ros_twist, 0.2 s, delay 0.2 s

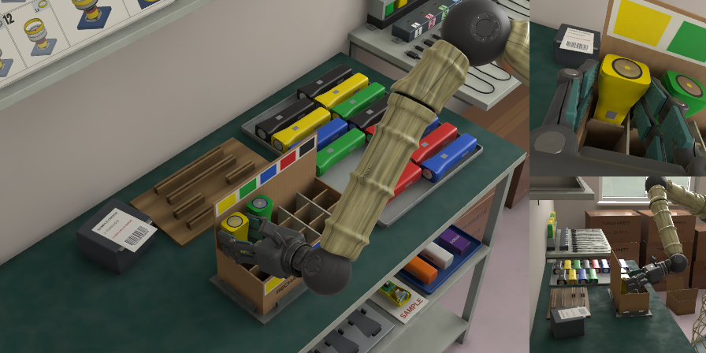R 926 -19 951, 82 -47 -33, -50 -87 0, 54. Base. Camera 600 983 2108, 19 -70 -69, -97 -26 -1

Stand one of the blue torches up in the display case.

twist: {linear: {x: -0.045, y: 0.017, z: 0.121}, angular: {x: 0.01, y: 0.04, z: 0.01}}
gripper: {position: 0.054}
cmd_vel: {linear: {x: 0.000, y: 0.000}, angular: {z: 0.00}}
